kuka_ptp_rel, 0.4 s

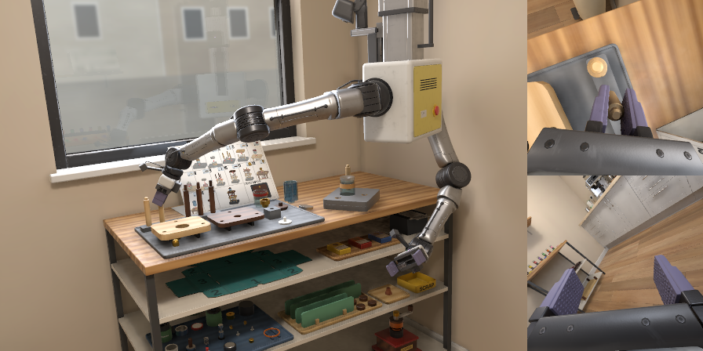R joints -29 -6 -57 58 -60 44 -129, -98 238 682, -7 100 5, 85 8 -52, 94. L joints 81 50 -110 47 82 -43 -135, 668 611 909, 40 30 -86, 60 -80 0, 19. Torso joints 451. Base. Camera -733 1728 1344, 62 -76 -21, -78 -62 -6

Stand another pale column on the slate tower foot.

L: PTP_REL {A1 6.07, A2 2.35, A3 -2.99, A4 4.98, A5 -0.07, A6 -3.25, A7 1.39}
L: GRIP(0.0)
